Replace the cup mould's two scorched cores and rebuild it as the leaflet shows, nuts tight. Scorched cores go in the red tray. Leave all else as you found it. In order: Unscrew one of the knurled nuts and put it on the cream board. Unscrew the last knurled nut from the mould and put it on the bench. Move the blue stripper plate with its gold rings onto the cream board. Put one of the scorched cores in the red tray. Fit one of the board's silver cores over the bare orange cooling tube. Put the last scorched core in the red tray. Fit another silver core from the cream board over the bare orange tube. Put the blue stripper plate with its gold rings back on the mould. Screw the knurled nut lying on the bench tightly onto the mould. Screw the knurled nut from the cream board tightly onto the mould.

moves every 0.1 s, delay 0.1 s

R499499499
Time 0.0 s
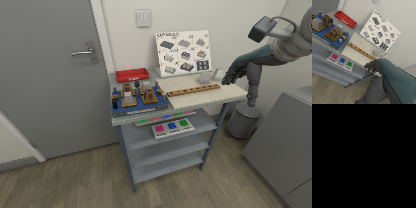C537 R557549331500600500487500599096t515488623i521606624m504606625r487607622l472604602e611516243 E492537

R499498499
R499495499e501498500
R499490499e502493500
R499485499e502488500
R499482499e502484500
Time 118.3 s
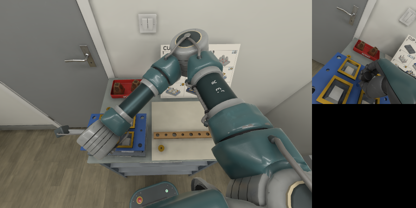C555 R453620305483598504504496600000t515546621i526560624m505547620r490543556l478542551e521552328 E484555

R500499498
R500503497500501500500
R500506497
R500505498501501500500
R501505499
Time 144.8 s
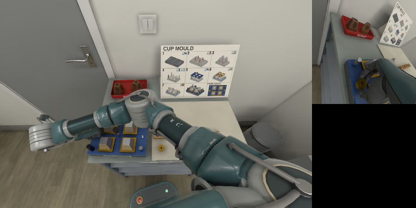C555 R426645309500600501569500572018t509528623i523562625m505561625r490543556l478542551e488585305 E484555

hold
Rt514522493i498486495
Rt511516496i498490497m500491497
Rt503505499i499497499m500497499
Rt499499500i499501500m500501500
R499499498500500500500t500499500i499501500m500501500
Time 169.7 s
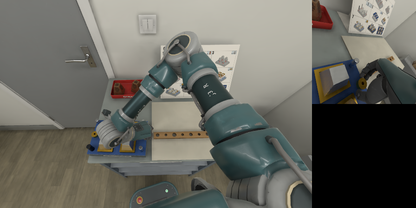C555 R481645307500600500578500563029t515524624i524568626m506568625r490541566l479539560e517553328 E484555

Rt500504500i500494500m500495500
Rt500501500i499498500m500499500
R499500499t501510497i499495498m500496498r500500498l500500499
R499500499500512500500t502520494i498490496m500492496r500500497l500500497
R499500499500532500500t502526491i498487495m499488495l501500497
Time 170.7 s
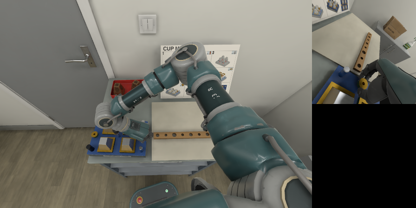C555 R481645307500600500599500483020t514529624i525562625m506565625r490540561l479540555e523561328 E484555

R499500497500551500500l500500498
R498500497500551500500r500501497l500501498
R497500497500551501500
R497500496501551501500t511523492i498491497m498483493l500501499
R496500496501552501500t513523492i498492497r499501499l500501499
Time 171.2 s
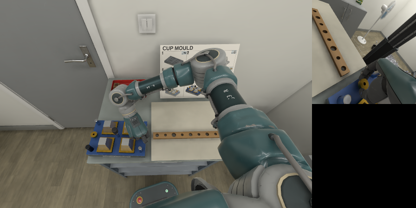C555 R481644307501600500545499410019t507530623i524559625m508568626r490541557l479540552e537565328 E484555

R495499497501552501500t516523492
R495499498501552501500t517524492r500501499
R492499499501541502500t507521493i498496499m499481492r500501499
R490498501501521502500t495514495i499495498m499484494
Ri499494498m499485495
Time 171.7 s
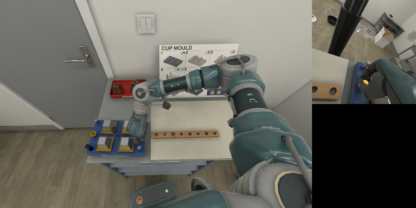C555 R481644306502600499464500407000t525546619i523554623m506564625r490542556l478541551e558567326 E484555

Rt493509497i499493498
hold
Rt496505498i499496498m500492497
Rt499500500i500499499m500500499
Rt499499500i500500499m500501499
R494501505502499502500t497497500i499500499m499501499
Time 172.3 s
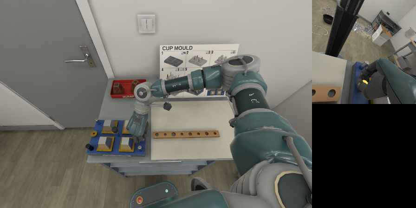C555 R481644307502600498462499407000t528546619i524556624m507565626r490543556l478541551e560567325 E484555

Rt496496501i499500499m500501499
R495500503t495495501i499500499m500501499
Rt491483504i499510500m500507499r500500503l500500502
Rt487474506i499515501m499509500r500499504l500499503
R495500501502490501500t484471505i498516500m500507500r500498507l501498506
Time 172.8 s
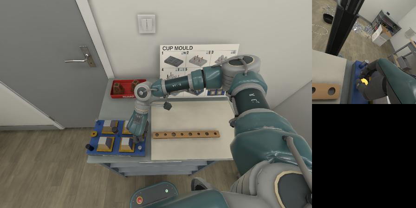C555 R481644307501600498463499407010t529541619i525562624m507569625r490542557l478541551e560567325 E484555

R497500499501472500500t482477502i499508501m500500501
R500500498501459500500t495496500i500501500m500498500r500500503l500500503e463496509
R500500498500455500500t501505500i501497501r500500502l500500502
R500499498500455500500t504508500r500500502l500500502
R500499497500455500500i500499500
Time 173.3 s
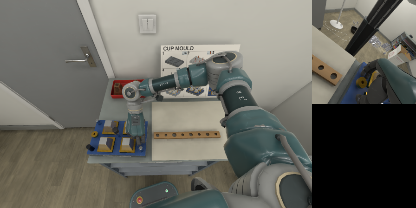C555 R481645307500600500513500401044t513516624i524574625m506574625r490541564l478540558e548567327 E484555

R499500498500455500500r500500502
R499500498500455499500
R499500498500455499500
R499500498500455500500
R499500499500465500500
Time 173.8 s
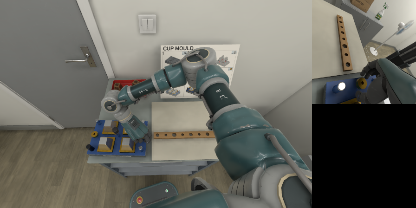C555 R481645307501600499583499444039t515520624i524573625m506574625r490541566l479539559e530565328 E484555

R499500498500483500500
R500500499
hold
hold
R500500499501501500500t500504500i500496500m500495500
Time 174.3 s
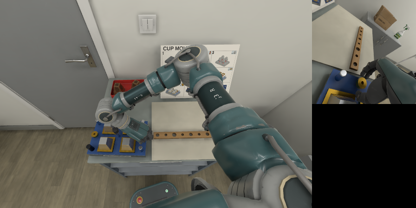C555 R481645307500600500596500473039t515520624i524573625m506574625r490541566l479539559e525563328 E484555

R501500500
Rt500504500i500496500m500495500
Rt500504500i500496500m500495500
Ri500496500m500495500
Rt500503500i500496500m500495500
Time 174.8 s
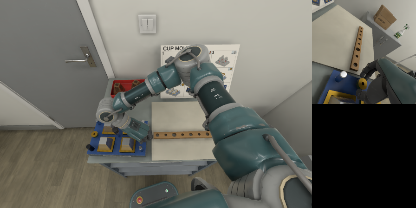C555 R481645307500600500596500473029t515524624i524569625m506568625r490541566l479539559e525563328 E484555

Rt500499500i500496500m500498500
R499500499500503500500i500495500m500500499
R499500499500519500500t500502500i500499500m500498499
R499500499500537500500t501511498i499496499m500494498r500500498l500500499
R500500499500546500500t502520495i498492497m500490497r500500497l500500497e526506501
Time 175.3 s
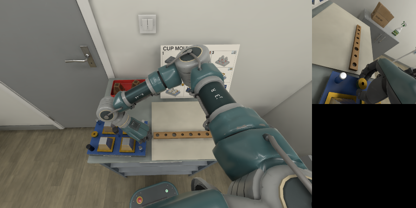C555 R481645307500600500592500462025t515525624i524564626m506565625r490541566l479539559e527563328 E484555

R499500499500547500500t501517495l501500497
R499500498500547500500t502517495m499489496r500500497
R498500498501547501500t506519494i499493497m498486494r500500497l501501498
R497499498501547501500t510521493i498492497m499484493l500501498
R499499499500544500500t511522493i498489496r500500497l500500498
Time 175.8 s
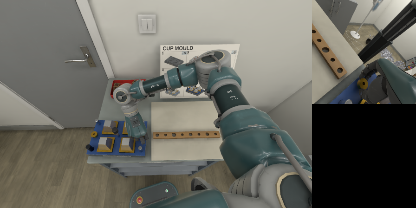C555 R481645307501600500539500408021t509529623i524563625m506566626r490541563l479540556e543567328 E484555

R501499500500528501500t512522493l500500498
Rt514521493i497487496m499489495r500501497l500501498
hold
Rt516521493i498486495m499491496r500501498l500501498
Rt512515496i498489497m500494498
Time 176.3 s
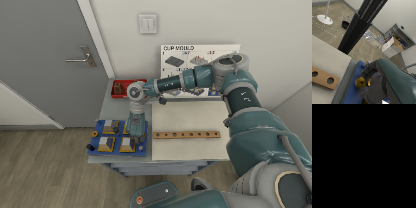C555 R481645307500600500489500401017t508531623i524565625m506560623r490541558l479541552e555568326 E484555

Rt504505499i499496499m500498499r500499500l500499500
Rt499500500i500501500m500501500r500500501l500499501
Rt500499500i500501500m500502500r500500501l500500501
Rt501498500i500502500m500502500
Rt502498500i500502500m501502500
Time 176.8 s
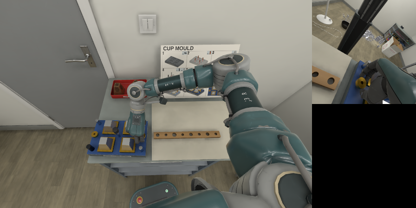C555 R481644307500600500489500401021t507529623i524567625m505563624r490541558l478541552e555568326 E484555

R501499499t503494500i500505500m501506500r500500501l500500501
R501490499t505487501i500510500m501513500r500500503l501499504
R500480499t505484501i500515500m501521500r500500504l500499503
R500474498t504482501i500517500m500521500r500500504l500500503
R501472498500498499500t503485500i500515500m500515500r499500503l500500502
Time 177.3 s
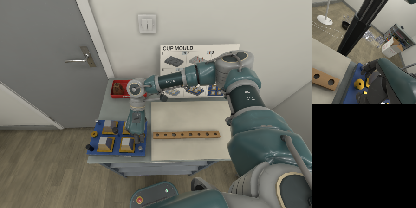C555 R481639307500600500489500401052t513514624i524581626m506582625r490541562l478540555e555565326 E484555

R504469497500497499500i500508500
R508466496500497500500m500502501r500500502l500500502
R514461495500495500500e514476498
R519457494500493500500l500500501
R521455493500492500500r500499501l501499501
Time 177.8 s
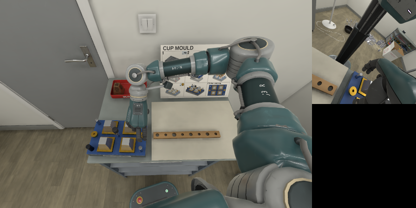C555 R486619306500600501496501400075t515502624i524592626m506592626r490541565l478540558e560555326 E484555

R520457493500493499500
R516466495499494499500
R510476496499496499500
R505488498
R501496498
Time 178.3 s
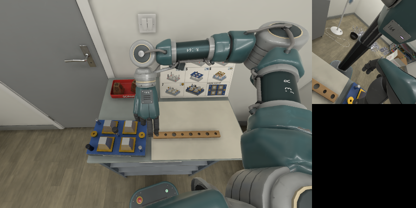C555 R495601304500600500506500400075t515502624i524592626m506592626r490540566l479539559e568545323 E484555

hold
hold
hold
hold
hold
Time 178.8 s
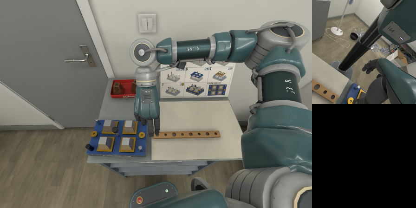C555 R495601304501600500506500400075t515502624i524592626m506592626r490540566l479539559e568545323 E484555

hold
hold
hold
hold
hold
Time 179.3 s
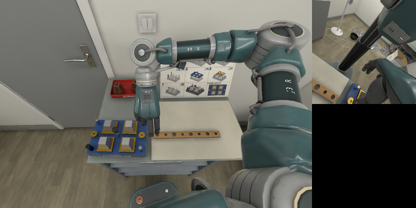C555 R495601304501600500506500400075t515502624i524592626m506592626r490540566l479539559e568545323 E484555

done
